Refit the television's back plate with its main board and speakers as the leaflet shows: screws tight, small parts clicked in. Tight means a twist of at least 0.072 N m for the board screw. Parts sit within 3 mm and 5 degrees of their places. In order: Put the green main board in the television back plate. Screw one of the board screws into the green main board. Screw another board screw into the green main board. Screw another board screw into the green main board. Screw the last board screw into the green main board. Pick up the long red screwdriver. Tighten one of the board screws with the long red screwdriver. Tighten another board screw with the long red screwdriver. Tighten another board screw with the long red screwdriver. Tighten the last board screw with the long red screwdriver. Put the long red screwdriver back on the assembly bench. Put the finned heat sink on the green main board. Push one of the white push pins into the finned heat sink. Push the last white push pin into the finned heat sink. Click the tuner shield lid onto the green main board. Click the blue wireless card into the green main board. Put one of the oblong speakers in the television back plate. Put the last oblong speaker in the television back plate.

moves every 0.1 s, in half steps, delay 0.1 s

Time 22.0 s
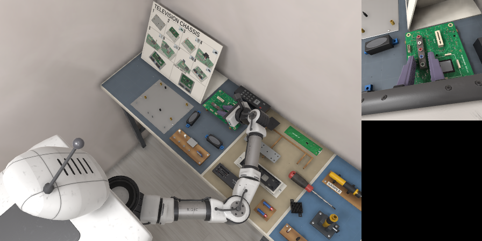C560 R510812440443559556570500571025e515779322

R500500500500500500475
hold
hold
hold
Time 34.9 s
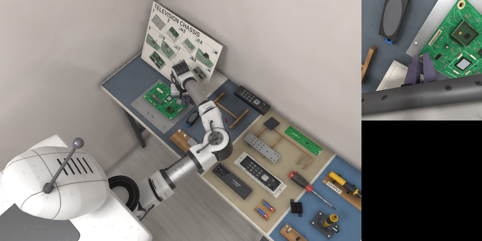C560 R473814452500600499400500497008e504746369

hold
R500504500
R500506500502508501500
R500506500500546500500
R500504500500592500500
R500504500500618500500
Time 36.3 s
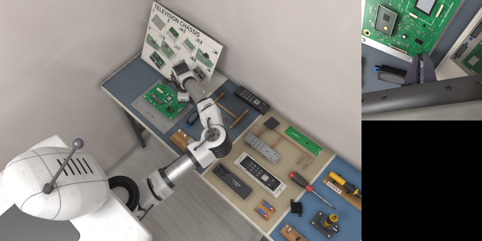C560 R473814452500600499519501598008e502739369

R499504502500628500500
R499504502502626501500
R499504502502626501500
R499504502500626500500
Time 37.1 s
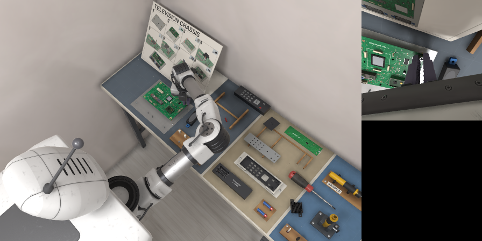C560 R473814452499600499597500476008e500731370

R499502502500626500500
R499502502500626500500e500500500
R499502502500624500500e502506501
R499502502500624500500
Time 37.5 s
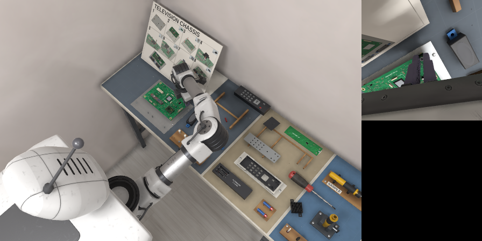C560 R473814452499600499535499406008e498729370

R499502502500626500500
R497502501500626500500
R497502501500618500500
R497502501500576500500
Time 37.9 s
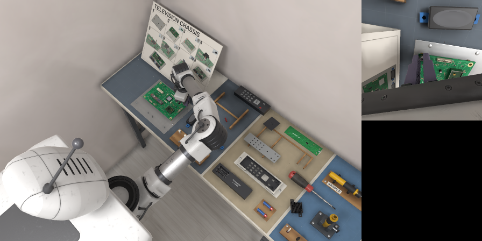C560 R473814452499600499451499413008e497727371

R497502501500532500500
hold
hold
R497502501502498501510
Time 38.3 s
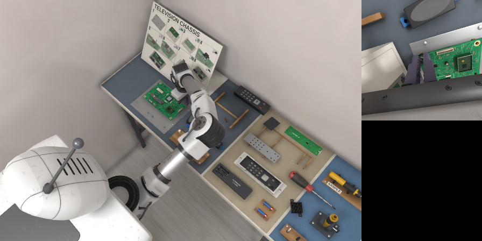C560 R473814452500600499425499434008e496724371

R497502501502498501506
hold
hold
R500500500500492500500
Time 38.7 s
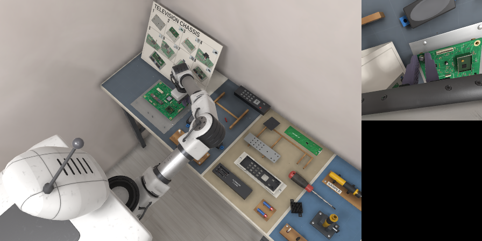C560 R472815452500600499425499434017e496724371

R503498499500452500500
R503498499498406499500
R503500499498378499500
R500500500500372500500
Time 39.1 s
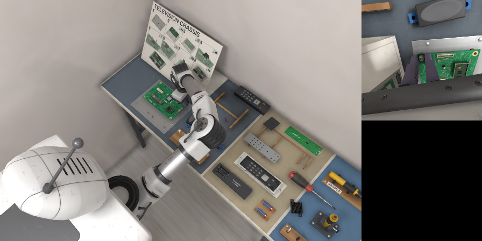C560 R473814452500600499440499420014e497726371

R500500500500372500500
R500500500500372500500
R500500500500374500500
R502500501500374500500
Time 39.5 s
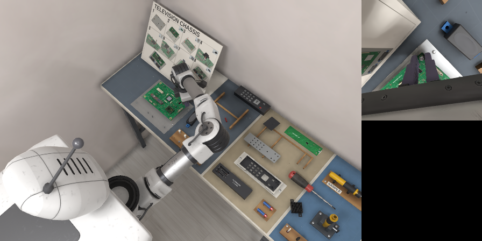C560 R473814452500600499533499406014e500732370

R500500500500372500500
R500500500498372499500
R500500500500372500500
R500500500500372500500
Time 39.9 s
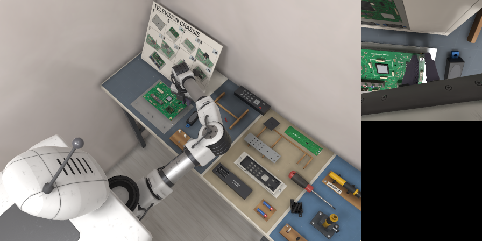C560 R473814452500600499594500465014e501736369

R501502498499372502500
R500500500500372500500
R500500500500372500500
R500500500500372500500
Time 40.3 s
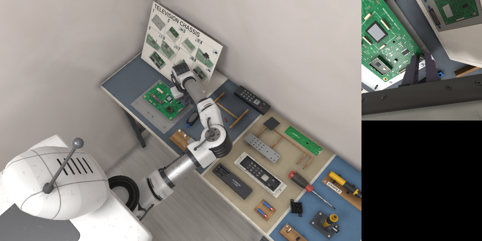C560 R473814452500600499587501550014e503741369

R500502500500374500500
R500502500500374500500
R500500500500372500500
R500500500498372499500
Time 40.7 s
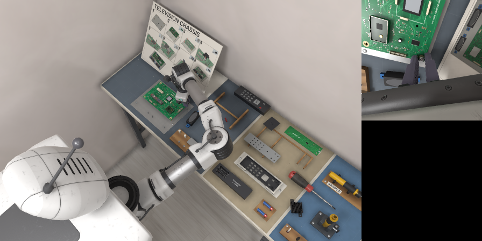C560 R473815452500600499517501598014e504744369

R500500500497372501500
R500500500499372502500
R500500500500372500500
R500500500500372500500
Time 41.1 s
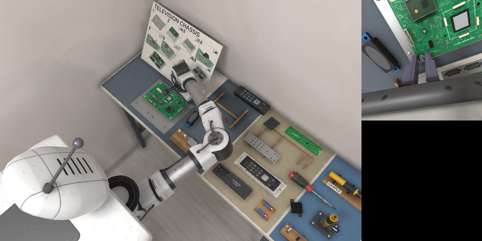C560 R473814452499600498435501576014e504746369

R500500500500372500500
R500500500500380500486
R500500500500422500500
R500500500500466500500
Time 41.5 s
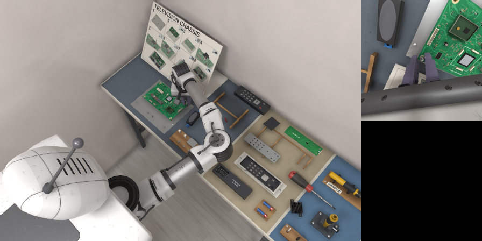C560 R473814452500600499400500500014e504748369

hold
hold
hold
R500500500500510500500
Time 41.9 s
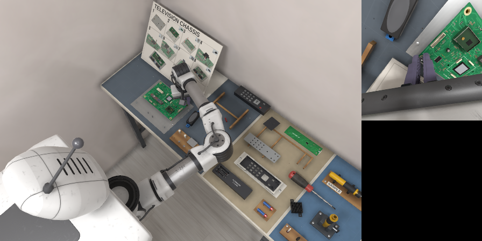C560 R473814452500600499401499485008e504749369

R500500500500550500500
R500500500500594500500
R500500500500620500500
R500500500500626500500
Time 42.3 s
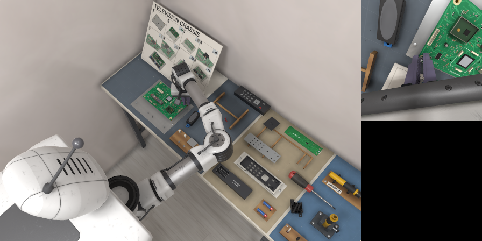C560 R473814452500600499401500516008e504748369

R500500500500628500500
R500500500500628500500
R500500500500628500500
R500500500500628500500
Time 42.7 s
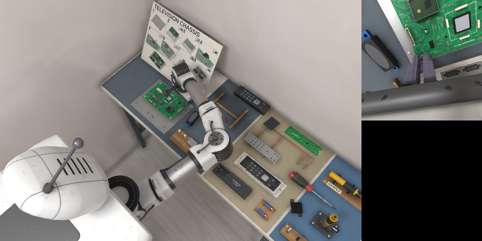C560 R473814452499600499449501586008e504746369

R500500500500628500500
R500500500500628500500
R500500500498628499500
R500500500498628499500
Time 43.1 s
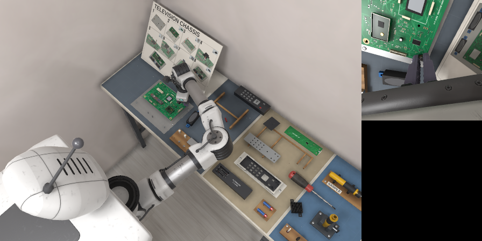C560 R473814452499600499534501594008e504743369

R500500500500628500500
R500500500501628498500
R500500500501626498500
R500500500500626500500
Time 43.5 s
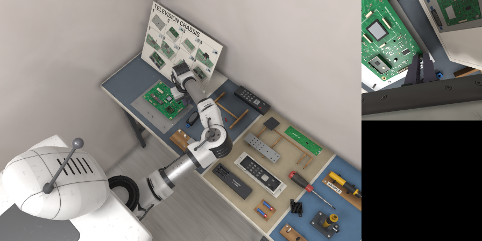C560 R473815452499600499590501544008e503740369

R500500500500628500500
R500500500500628500500
R500500500500628500500
R500500500500628500500
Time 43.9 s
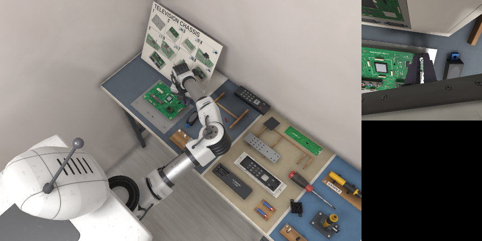C560 R473815452499600499586500449008e501736369

R500500500500628500500
R500500500498628499500
R499500502498628499500
R499500502500628500500
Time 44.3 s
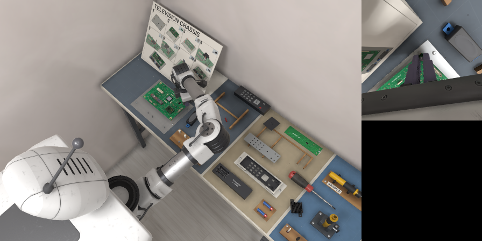C560 R473815452499600499516499401008e500731370

R499500502501626498500
R499500502501618498500
R499500502500578500500
R499500502502534501500
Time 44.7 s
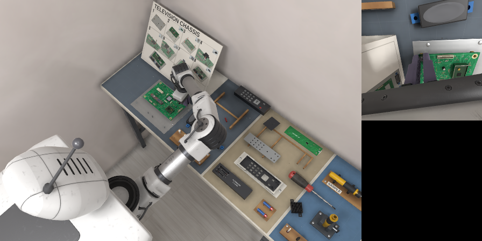C560 R473815452500600498436499423008e497726371

hold
R499500502500500500500
hold
hold
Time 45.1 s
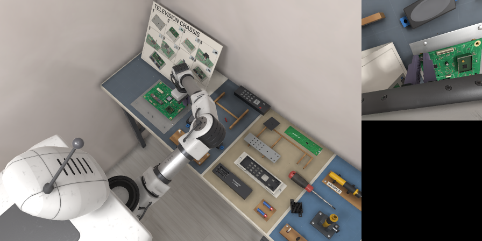C560 R473815452500600499425499434008e496725371

R499500502502498501510
R499500502502498501506
hold
hold
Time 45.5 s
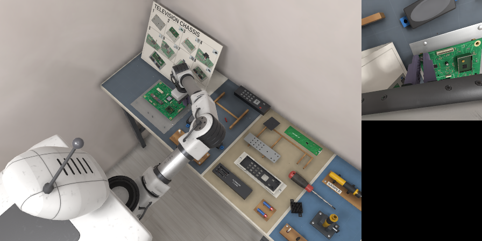C560 R473815452500600499425499434008e496725371

hold
R501500498500500500500
R501500498500474500500
R500500500500428500500
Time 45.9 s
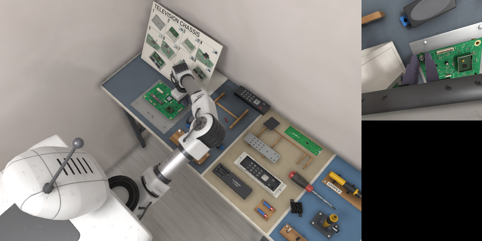C560 R473815452500600499425499434014e496725371

R500500500500388500500
R500500500500374500500
R500500500500372500500
R500500500500372500500
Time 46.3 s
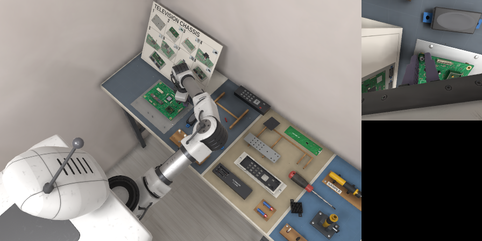C560 R473815452499600499479499402014e498729370

R501500498500372500500
R500500500500372500500
R500500500500372500500
R502500501500374500500
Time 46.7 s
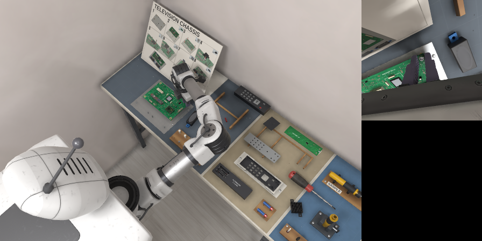C560 R473815452499600499562500422014e501734370

R500500500500374500500
R500500500500372500500
R500502500500372500500
R502500501500372500500
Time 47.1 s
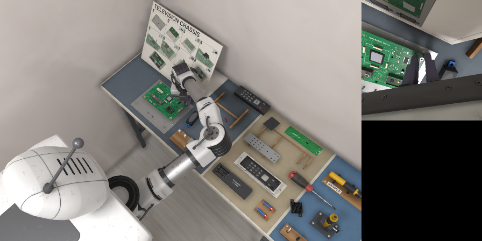C560 R473815452499600499600501497014e502739369

R501500498500372500500
R500500500500372500500
R500500500500372500500
R500502500500372500500
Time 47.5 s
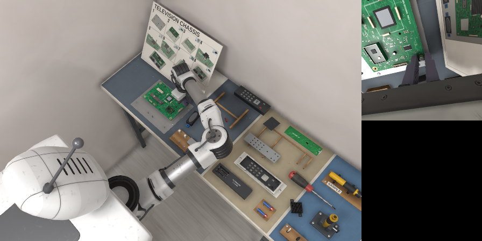C560 R473814452500600499566501575014e503742369

R500500500500372500500
R500500500500372500500
R498500499499372502500
R500500500500372500500
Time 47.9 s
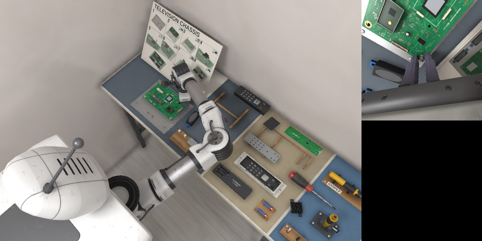C560 R473815452500600499484501599014e504745369

R500500500500372500500
R500500500500372500500
R500502500498374499500
R500500500500374500500
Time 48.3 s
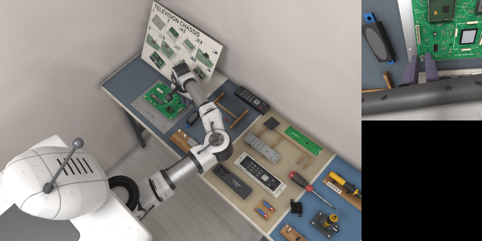C560 R473815452499600499420500560014e504748369

R500500500500398500486
R500500500500444500500
R500500500
hold
